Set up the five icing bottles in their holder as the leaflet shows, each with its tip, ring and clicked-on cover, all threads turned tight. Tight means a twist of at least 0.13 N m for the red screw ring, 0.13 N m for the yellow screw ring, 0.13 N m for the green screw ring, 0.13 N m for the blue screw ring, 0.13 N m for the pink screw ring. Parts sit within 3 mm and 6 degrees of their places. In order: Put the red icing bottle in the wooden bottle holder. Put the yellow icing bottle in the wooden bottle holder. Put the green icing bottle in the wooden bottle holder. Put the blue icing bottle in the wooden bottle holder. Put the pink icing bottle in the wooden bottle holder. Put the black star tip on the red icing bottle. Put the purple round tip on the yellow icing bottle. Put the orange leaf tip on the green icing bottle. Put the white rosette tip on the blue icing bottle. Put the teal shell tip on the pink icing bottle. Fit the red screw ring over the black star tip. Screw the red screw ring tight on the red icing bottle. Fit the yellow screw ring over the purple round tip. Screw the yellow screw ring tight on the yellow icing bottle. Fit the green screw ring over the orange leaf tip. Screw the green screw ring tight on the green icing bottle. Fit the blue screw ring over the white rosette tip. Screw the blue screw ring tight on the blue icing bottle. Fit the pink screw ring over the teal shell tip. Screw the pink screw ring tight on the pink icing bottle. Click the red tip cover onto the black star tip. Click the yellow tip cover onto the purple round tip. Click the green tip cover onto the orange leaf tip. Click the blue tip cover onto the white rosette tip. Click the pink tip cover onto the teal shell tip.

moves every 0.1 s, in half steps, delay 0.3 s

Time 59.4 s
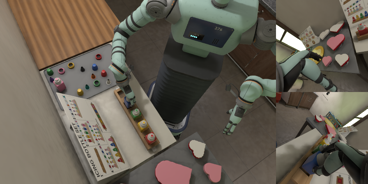C564 R505757367500600500551500414039t513514604i518565605m504566605e492731456 L614723327500600500530500595081t513510603i518411604m503410605e694660346

hold
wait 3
R500502500500502500500
R500508500
R500518500500502500500
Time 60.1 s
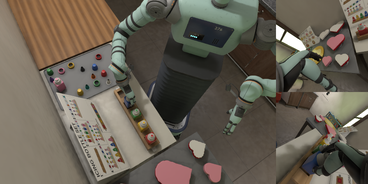C564 R505757367500600500551500414039t513514604i518565605m504566605e492730456 L614723327500600500530500595081t513510603i518411604m503410605e694660346

R500526502
R502526502
R502522502
R500518502
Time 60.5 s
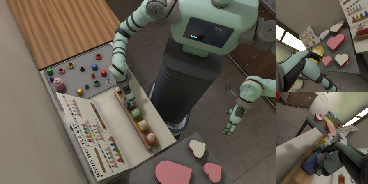C564 R505761366500600500550500413039t513514604i518565605m504566605e493731456 L614723327500600500530500595081t513510603i518411604m503410605e694660346

R500512502e514508501
hold
hold
R502500502t502516497i499490498m500495499
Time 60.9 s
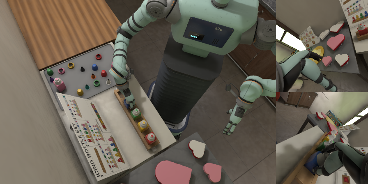C564 R505766366500600500550500413039t513514604i518565605m504566605e496733457 L614723327500600500530500595081t513510603i518411604m503410605e694660346

Rt500505500i500496500m500498500
Rt500499500i500501500m500501500
Rt500499500i500501500m500502500
Rt500499500i500502500m500502500
Rt500498500i500502500m500503500
Rt500494500i500506500m500505500
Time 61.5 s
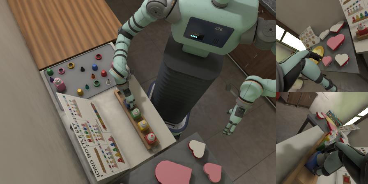C564 R505766367500600500550500413041t513512605i518565605m503566605e497734457 L614723327500600500530500595081t513510603i518411604m503410605e694660346

Rt500494500m500505500
Rt500496500m500503500
Rt500499500
R500492502
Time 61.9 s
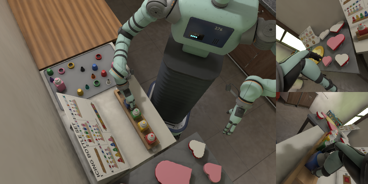C564 R505766367500600500550500413049t513508605i518570605m503571605e497734457 L614723327500600500530500595081t513510603i518411604m503410605e694660346

R500468502
R498440502
R494430502500502500500
R484432505500506498500e466478494
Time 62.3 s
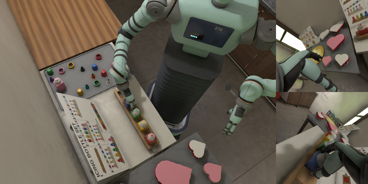C564 R505765367500600500550500413054t513506605i518572605m503572605e497733457 L614723327500600500530500595081t513510603i518411604m503410605e694660346

R461452512500514498500e477482509
R435476518500524500500e487484525
R419490523500532500500e494488532
R409496528500534500500e498490532
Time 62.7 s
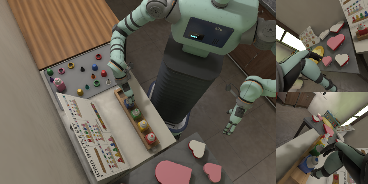C564 R502751367500600500546500411054t513506605i518572605m503572605e490729456 L614723327500600500530500595081t513510603i518411604m503410605e694660346

R406500528500536500500e500492528
R405498526500536502500e499492522
R407498526500536502500e499492518
R405498526500536502500e497494512
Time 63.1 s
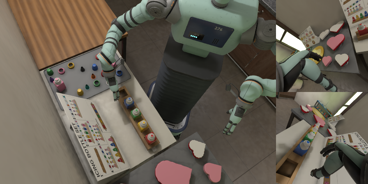C564 R484749372501600500524500403054t513506605i518572605m503572605e488726462 L614723327500600500530500595081t513510603i518411604m503410605e694660346

R405498526500536502500e494494508
R408500528500536502500e494494504
R408498528500538502500e494494498
R406498528500538502500e492494492
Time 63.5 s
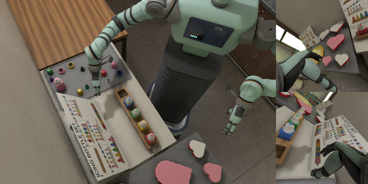C564 R463750378501600500496500400054t513506605i518572605m503572605e487724466 L614723327500600500530500595081t513510603i518411604m503410605e694660346

R405498526500536502500e487494489
R407498526500536502500e485492485
R408498528502536502500e485492481
R407496526502536502500
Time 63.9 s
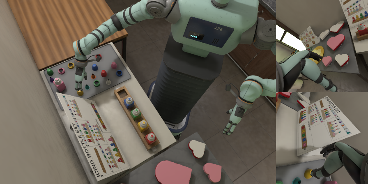C564 R441750384501600499469500405054t513506605i518572605m503572605e485722466 L614723327500600500530500595081t513510603i518411604m503410605e694660346

R409498526500536502500
R413500525500534504500
R433508518500526504500
R457512513500518502500
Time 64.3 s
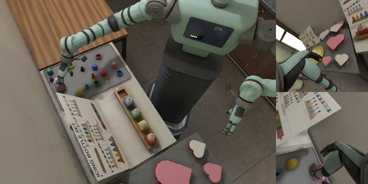C564 R420750389501600500444501417054t513506605i518572605m503572605e481720462 L614723327500600500530500595081t513510603i518411604m503410605e694660346

R480508507502510502500
R496502502
hold
hold
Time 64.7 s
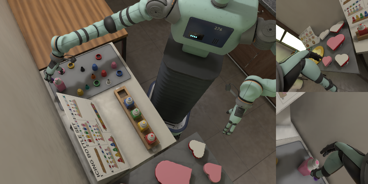C564 R407752393501600499431500428054t513506605i518572605m503572605e478717457 L614723327500600500530500595081t513510603i518411604m503410605e694660346

R502496502
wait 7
R502496500
hold
hold
hold
hold
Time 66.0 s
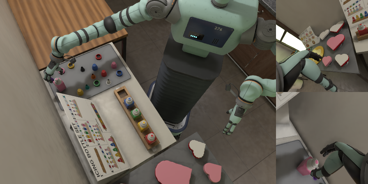C564 R407752393500600500430500428054t513506605i518572605m503572605e478718457 L614723327500600500530500595081t513510603i518411604m503410605e694660346

hold
R500514502498502500500
R498532502498504500500
R498538502500504502500
R500538502
R504538502
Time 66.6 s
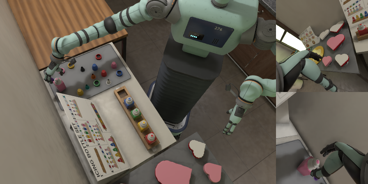C564 R407755393500600499429500429054t513506605i518572605m503572605e478718456 L614723327500600500530500595081t513510603i518411604m503410605e694660346

R502534502
R502524500
R502512500
R502504502
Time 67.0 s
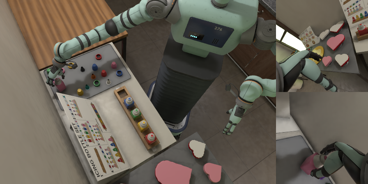C564 R406764393500600500428500430054t513506605i518572605m503572605e480720455 L614723327500600500530500595081t513510603i518411604m503410605e694660346

hold
hold
hold
Rt500506500i500495500m500494500
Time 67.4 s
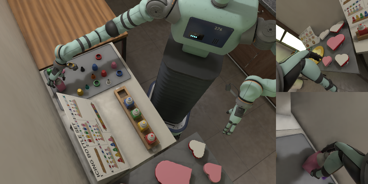C564 R406768393500600500428500430054t513506605i518572605m503572605e481721454 L614723327500600500530500595081t513510603i518411604m503410605e694660346

Rt500511500i500489500m500489500
Rt500512500i500488500m500488500
Rt500502500i500499500m500500499
Rt501509499i500497499m500500499
Rt501517496i500493498m500497498
Rt501519496i500489498m500494499
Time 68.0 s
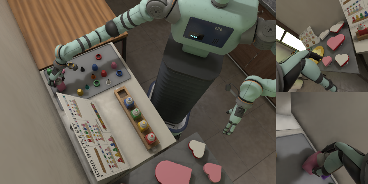C564 R406768393500600500428500430040t513512605i518565606m503565606e481721454 L614723327500600500530500595081t513510603i518411604m503410605e694660346

Rt501520495i499485497m500491498
R504482500m500490498
R508458500500496500500
R524446501500490500500t501520496
